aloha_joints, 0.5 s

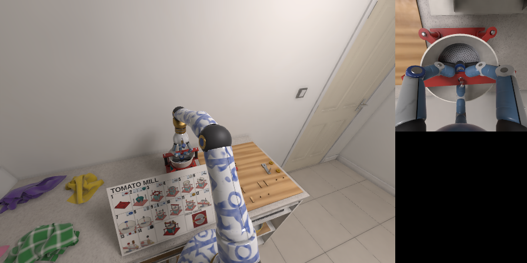R joints 6 40 17 68 -6 79 -49, 591 51 1067, -11 6 -99, 52 85 0, 28, tips 0 -21 131, 17 7 130, -24 13 133. Torso joints 579. Base. Camera 24 125 1621, 78 -24 -57, -30 -96 0
[0.108, 0.697, 0.296, 1.192, -0.113, 1.377, -0.860, 0.20, 0.000, -0.021, 0.131, 0.017, 0.007, 0.130, -0.024, 0.013, 0.133, 0.579, 0.000, 0.000, 0.000]

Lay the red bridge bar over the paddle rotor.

[0.108, 0.687, 0.298, 1.160, -0.110, 1.420, -0.862, 0.31, 0.000, -0.031, 0.132, 0.026, 0.013, 0.131, -0.031, 0.017, 0.136, 0.579, 0.000, 0.000, 0.000]
